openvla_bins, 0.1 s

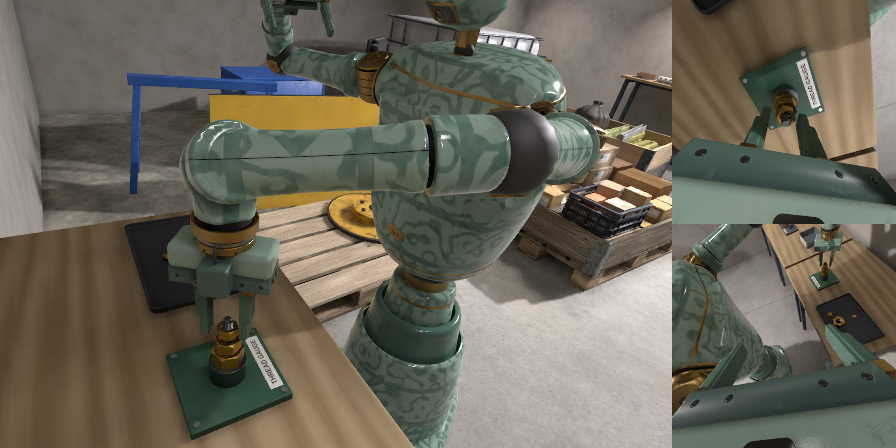R -68 -397 843, 23 93 -29, -93 12 -36, 110. L -134 123 508, -12 87 48, 99 15 -1, 36. Camera 476, 13 -86 -50

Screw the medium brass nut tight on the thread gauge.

128 128 128 128 128 128 255 128 128 128 134 90 107 84
